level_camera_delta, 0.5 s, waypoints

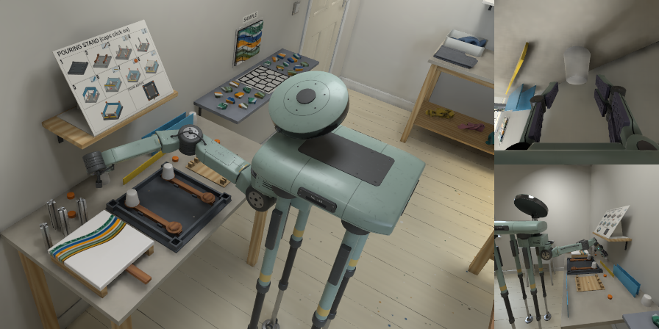R -471 1189 1382, -14 71 69, -98 1 -21, 64. Base. Camera 2085, 7 62 78, 99 -11 0

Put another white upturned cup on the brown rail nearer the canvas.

R499534501499500500500
